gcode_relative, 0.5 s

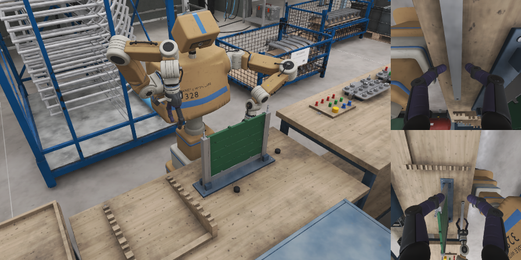R 341 -283 1127, 0 0 -100, -100 0 0, 45, tips 0 -31 146, 0 31 146. L 262 160 772, 1 -26 -97, 100 3 0, 37, tips 0 27 146, 0 -27 147. Base. Camera 1247 -712 1779, -71 41 -57, 53 85 -5

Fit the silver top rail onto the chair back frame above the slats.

T1 G91 G1 X0.0 Y0.0 Z0.0 A0.0 B0.0 C0.0 S45.4
T2 G91 G1 X-1.0 Y0.7 Z-11.5 A0.0 B0.0 C0.0 S4.0
T2 M100 (thumb) 0.0 -15.5 -3.7
T2 M100 (index) 0.0 20.8 -5.5
